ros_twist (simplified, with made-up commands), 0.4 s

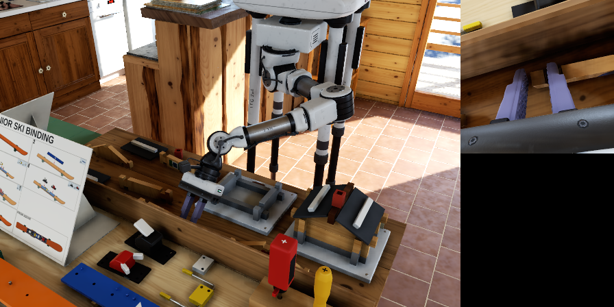R 883 19 31, 64 -8 -77, -13 -99 0, 23. Base. Camera 1568 524 750, -75 -41 -52, -48 88 0

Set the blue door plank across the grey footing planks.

twist: {linear: {x: 0.000, y: 0.000, z: 0.000}, angular: {x: 0.00, y: 0.00, z: 0.02}}
gripper: {position: 0.000}
cmd_vel: {linear: {x: 0.000, y: 0.000}, angular: {z: 0.000}}
